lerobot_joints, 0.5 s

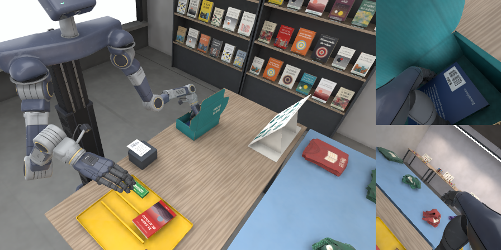R joints 40 45 -28 105 44 -80 -8, 572 -235 409, 40 14 -91, 85 31 42, 96, tips 15 -22 117, 21 116 118, 4 117 119, -13 118 115, -28 114 95. L joints 40 31 55 58 14 -83 -96, 337 553 17, 2 -5 -100, -100 8 -3, 96, tips 14 13 122, 21 -110 123, 4 -108 124, -13 -108 121, -28 -101 104. Torso joints 709. Base. Camera 1010 -479 1088, -44 61 -66, 77 63 7
{"right_j1.pos": 40.5, "right_j2.pos": 44.9, "right_j3.pos": -28.1, "right_j4.pos": 105.1, "right_j5.pos": 44.2, "right_j6.pos": -80.4, "right_j7.pos": -8.3, "right_grip.pos": 100, "right_thumb_x.pos": 15.0, "right_thumb_y.pos": -22.4, "right_thumb_z.pos": 117.2, "right_index_x.pos": 21.2, "right_index_y.pos": 116.3, "right_index_z.pos": 117.8, "right_middle_x.pos": 3.9, "right_middle_y.pos": 117.2, "right_middle_z.pos": 119.4, "right_ring_x.pos": -12.6, "right_ring_y.pos": 117.7, "right_ring_z.pos": 115.4, "right_little_x.pos": -28.0, "right_little_y.pos": 113.8, "right_little_z.pos": 95.3, "left_j1.pos": 39.7, "left_j2.pos": 30.7, "left_j3.pos": 55.0, "left_j4.pos": 58.1, "left_j5.pos": 13.8, "left_j6.pos": -82.6, "left_j7.pos": -95.7, "left_grip.pos": 100, "left_thumb_x.pos": 14.3, "left_thumb_y.pos": 13.5, "left_thumb_z.pos": 122.4, "left_index_x.pos": 20.8, "left_index_y.pos": -109.6, "left_index_z.pos": 122.6, "left_middle_x.pos": 3.7, "left_middle_y.pos": -108.1, "left_middle_z.pos": 123.9, "left_ring_x.pos": -13.0, "left_ring_y.pos": -108.0, "left_ring_z.pos": 120.8, "left_little_x.pos": -27.6, "left_little_y.pos": -101.0, "left_little_z.pos": 104.1, "t1.pos": 708.7, "forward.pos": 0.0, "left.pos": 0.0, "turn_left.pos": 0.0}

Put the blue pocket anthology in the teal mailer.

{"right_j1.pos": 40.5, "right_j2.pos": 44.9, "right_j3.pos": -28.1, "right_j4.pos": 105.0, "right_j5.pos": 44.2, "right_j6.pos": -80.4, "right_j7.pos": -8.3, "right_grip.pos": 100, "right_thumb_x.pos": 15.0, "right_thumb_y.pos": -23.1, "right_thumb_z.pos": 117.6, "right_index_x.pos": 21.2, "right_index_y.pos": 116.3, "right_index_z.pos": 117.7, "right_middle_x.pos": 3.9, "right_middle_y.pos": 116.8, "right_middle_z.pos": 119.9, "right_ring_x.pos": -12.6, "right_ring_y.pos": 117.7, "right_ring_z.pos": 115.5, "right_little_x.pos": -28.1, "right_little_y.pos": 113.9, "right_little_z.pos": 95.2, "left_j1.pos": 39.7, "left_j2.pos": 30.7, "left_j3.pos": 55.0, "left_j4.pos": 58.0, "left_j5.pos": 13.8, "left_j6.pos": -82.5, "left_j7.pos": -95.8, "left_grip.pos": 100, "left_thumb_x.pos": 14.6, "left_thumb_y.pos": 16.7, "left_thumb_z.pos": 121.4, "left_index_x.pos": 21.0, "left_index_y.pos": -112.6, "left_index_z.pos": 120.8, "left_middle_x.pos": 3.7, "left_middle_y.pos": -111.4, "left_middle_z.pos": 122.3, "left_ring_x.pos": -12.8, "left_ring_y.pos": -111.3, "left_ring_z.pos": 118.6, "left_little_x.pos": -27.6, "left_little_y.pos": -103.8, "left_little_z.pos": 102.9, "t1.pos": 708.7, "forward.pos": 0.0, "left.pos": -0.1, "turn_left.pos": 0.0}
